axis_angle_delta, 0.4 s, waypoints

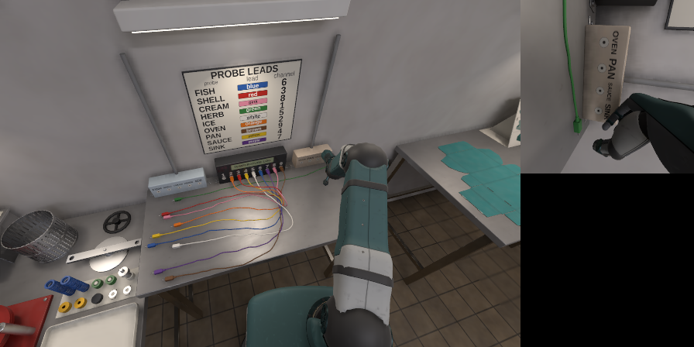R 786 -218 914, 46 -66 -60, 87 48 14, 11, tips 15 29 125, 15 65 126, 6 43 74. Base. Head 0 48. Camera 19 172 1661, 67 -1 -74, -1 -100 0

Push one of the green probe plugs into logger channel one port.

position: 0.6 0.2 -1.9; rotation: 0.64 -0.69 -0.33 1.5; gripper: 1.0; thumb: 0.0 0.0 0.0; index: 0.0 -0.1 0.0; middle: 0.0 0.0 0.0
base: 0.0 0.0 0.0
head: 0.0 -0.1
